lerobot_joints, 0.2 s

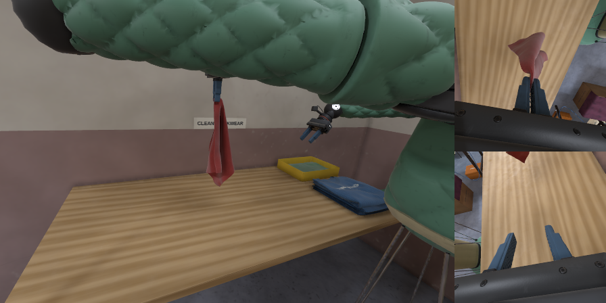R joints 82 60 -92 117 113 -49 -46, 680 -149 329, 0 70 -71, 100 0 0, 49. L joints 100 65 -87 117 99 -100 -37, 667 355 504, 0 1 -100, -100 -2 0, 4. Torso joints 833. Base. Camera -72 637 531, 87 -40 -28, -40 -91 7
{"right_j1.pos": 82.0, "right_j2.pos": 60.0, "right_j3.pos": -91.7, "right_j4.pos": 116.5, "right_j5.pos": 113.2, "right_j6.pos": -48.5, "right_j7.pos": -46.4, "right_grip.pos": 45, "left_j1.pos": 100.4, "left_j2.pos": 65.3, "left_j3.pos": -86.8, "left_j4.pos": 116.6, "left_j5.pos": 99.1, "left_j6.pos": -99.6, "left_j7.pos": -37.0, "left_grip.pos": 4, "t1.pos": 833.0, "forward.pos": 0.0, "left.pos": 0.0, "turn_left.pos": 0.0}

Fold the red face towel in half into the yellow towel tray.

{"right_j1.pos": 82.0, "right_j2.pos": 60.0, "right_j3.pos": -91.7, "right_j4.pos": 116.6, "right_j5.pos": 113.2, "right_j6.pos": -48.5, "right_j7.pos": -46.3, "right_grip.pos": 45, "left_j1.pos": 100.4, "left_j2.pos": 61.6, "left_j3.pos": -86.7, "left_j4.pos": 116.7, "left_j5.pos": 99.8, "left_j6.pos": -98.6, "left_j7.pos": -33.6, "left_grip.pos": 2, "t1.pos": 832.4, "forward.pos": 0.0, "left.pos": -0.1, "turn_left.pos": 0.0}
